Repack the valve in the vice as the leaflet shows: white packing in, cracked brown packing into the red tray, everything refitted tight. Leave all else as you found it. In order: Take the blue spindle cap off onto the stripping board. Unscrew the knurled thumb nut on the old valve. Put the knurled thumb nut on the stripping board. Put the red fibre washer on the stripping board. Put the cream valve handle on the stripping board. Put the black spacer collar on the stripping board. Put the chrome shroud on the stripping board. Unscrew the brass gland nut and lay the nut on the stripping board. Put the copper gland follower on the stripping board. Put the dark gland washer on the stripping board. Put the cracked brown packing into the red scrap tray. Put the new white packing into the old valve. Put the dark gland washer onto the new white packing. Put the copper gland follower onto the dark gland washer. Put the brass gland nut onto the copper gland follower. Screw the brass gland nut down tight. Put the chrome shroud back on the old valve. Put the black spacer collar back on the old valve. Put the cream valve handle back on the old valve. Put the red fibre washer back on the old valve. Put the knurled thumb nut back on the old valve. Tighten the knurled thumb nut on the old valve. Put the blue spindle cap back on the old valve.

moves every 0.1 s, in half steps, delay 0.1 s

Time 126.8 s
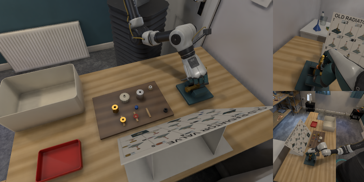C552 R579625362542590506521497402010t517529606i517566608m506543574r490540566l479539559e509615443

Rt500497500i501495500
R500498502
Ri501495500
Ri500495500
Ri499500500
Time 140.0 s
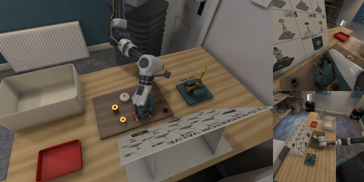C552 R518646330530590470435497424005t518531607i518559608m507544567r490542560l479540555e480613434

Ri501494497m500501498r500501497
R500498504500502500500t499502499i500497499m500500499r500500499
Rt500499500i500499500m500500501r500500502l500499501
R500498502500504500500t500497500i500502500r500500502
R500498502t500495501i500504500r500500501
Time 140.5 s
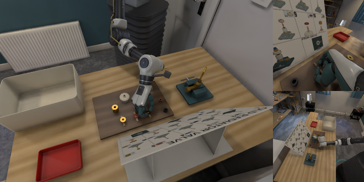C552 R518646330530590470434497425005t518531607i518560608m507544566r490542559l478541553e480613434

R500490502t499492500i499510500m500500502r500500502l500500502
R500476504t500497499m500499504l501499502
R504458506i499504499m500499505r500500503l501499503
R514444509500496500500m500500505l501499503
R535436519500486500500r500500502l500500502
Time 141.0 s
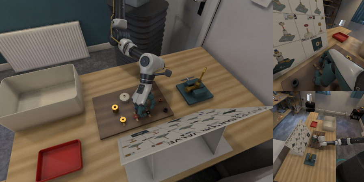C552 R518643330530590469433497426016t517525606i517569608m507543571r490542562l479539556e480613433

R559438534500472500500r500500502l500500502
R578440543500464500500
R586442547500460500500r500499501
R590442547500458500500
R590444549500458500500r500499501
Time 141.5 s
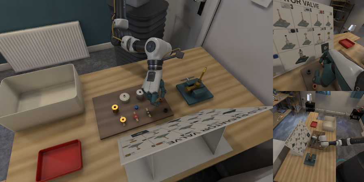C552 R532628337535591477451497413015t518525606i517568607m507544574r490541565l479539559e483613434

R590444549500458500500
R588442549500458500500
R588444547500458500500
R588442547500460500500
R588444547500460498500
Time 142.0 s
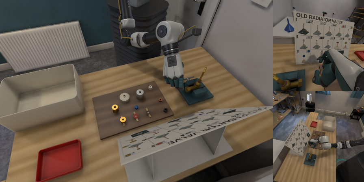C552 R555616349541591490485496401015t518525606i517568607m507544574r490540566l479539559e496613435

R588442549500458498500
R582460545500462500500
R573488539500470500500
R553530530500480500500
R527564517
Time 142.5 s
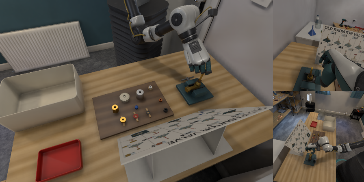C552 R575606360542591504516496401015t518525606i517568607m507544574r490540566l479539559e512610436

R504582506
R498582502
R498564502
R500544504
R500524504
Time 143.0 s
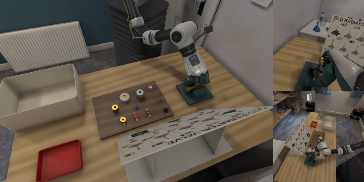C552 R579624362542591506521497402015t518525606i517568607m507544574r490540566l479539559e510615442

hold
R500500502
hold
hold
R498500502t500505500i501495500
R498502502
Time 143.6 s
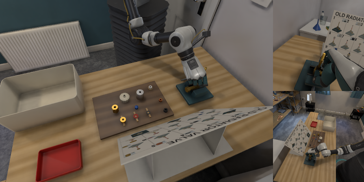C552 R579627362542591505520496402015t518526606i517568607m507544574r490540566l479539559e509616443

Ri501495500
R500498502i500495500
Rt500501500i500495500
Rt499496500i500495500
Ri501495500
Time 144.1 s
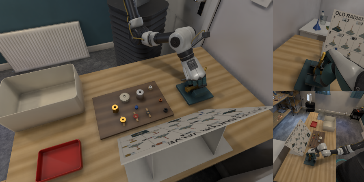C552 R578628362542591505520496402006t518530606i518560608m507544574r490540566l479539559e509616444

Rt500501500i500499500
Rt501505499i501499499m499500499r500500499l500500499
Rt501508498i501497497m500500497r500500497l500500497
Rt501507497i501495496l501500497
Rm500500497r500500497
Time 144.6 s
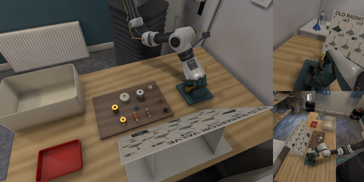C552 R579628362542591505520496402005t518531606i519558607m506544572r491540564l479539557e509616444

Rt500506497i501492497m500500497r500500497l501501497
Rm500500497
R500494502m500500497r499500497l500500498
R500488500i501493496m500500497r499500497l500500498
R502476500
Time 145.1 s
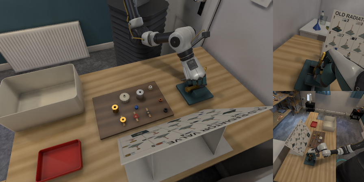C552 R578628362542591505520496402004t518532607i519558608m506544567r490540560l479540554e509616444

R502460502i501492496m500500497r500501498l500501498
R500442502
R500430502
R500426502m500501498r500501499l500501499
R500424502
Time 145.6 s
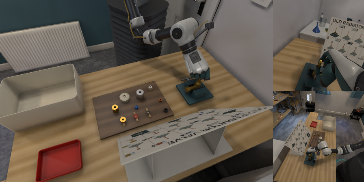C552 R578617362542591505520496402004t518532607i518558608m507544564r490541557l479541552e510614441

R500424502
R498426500500498500500r500501499
R480440491500492500500
R455458478500486500500
R427486463500476500500
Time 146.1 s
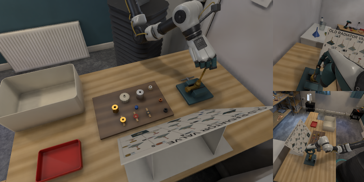C552 R576602361542591506523496403004t518532607i518558608m507545562r490542556l478541551e513608435

R406512455500468500500
R396528450500462500500
R394530450500462500500
R398528450502462500500
R398528450500462498500
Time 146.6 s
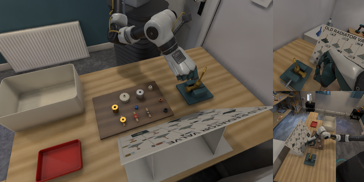C552 R553606349538591518549497413004t518532607i518558608m507545562r490542556l478541551e482601421

R398526450500464498500
R400526452500466498500
R414522459500470500500
R431518466500474500500
R451512478498482500500
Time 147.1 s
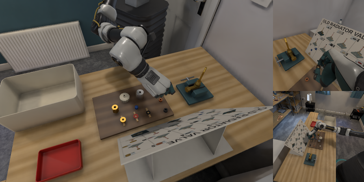C552 R530613338532590528572497430004t518532607i518559608m507545562r490542556l478541551e467587414

R468506487498490500500
R482502497
hold
hold
hold
hold
